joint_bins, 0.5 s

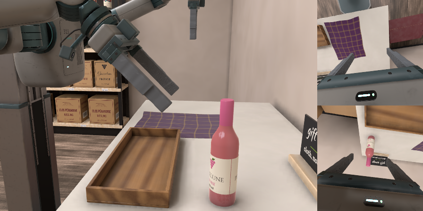R joints 92 93 -82 120 -107 60 -148, 574 -548 222, 71 0 -71, 1 100 0, 128. L joints 119 33 -97 92 115 -99 59, 599 179 330, 0 0 -100, 0 100 0, 128. Torso joints 690. Base. Camera 637 -1079 333, -15 96 -24, 99 15 -1

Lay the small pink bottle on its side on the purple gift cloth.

115 119 118 119 111 110 136 212 128 128 128 128 128 128 128 255 128 128 128 128
